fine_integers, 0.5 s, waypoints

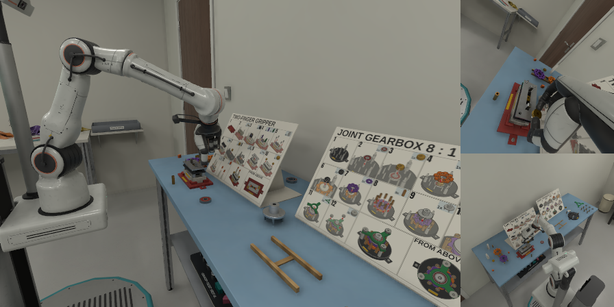R 557 -98 85, 2 3 -100, 27 96 3, 9, tips 24 44 154, 25 83 156, 9 64 89, -14 61 80, -31 60 72. Base. Camera 232 -1001 387, 43 86 -26, 89 -45 -1
55675,-9781,8536,4296,30981,436,876,2442,4354,15430,2549,8309,15611,904,6412,8922,-1440,6089,7962,-3147,5962,7214,0,0,0

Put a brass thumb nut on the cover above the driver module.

55659,-9728,7880,4292,30980,433,0,2479,5080,15186,2665,7462,15224,906,6418,8917,-1491,6066,7899,-3090,5955,7213,7,4,0
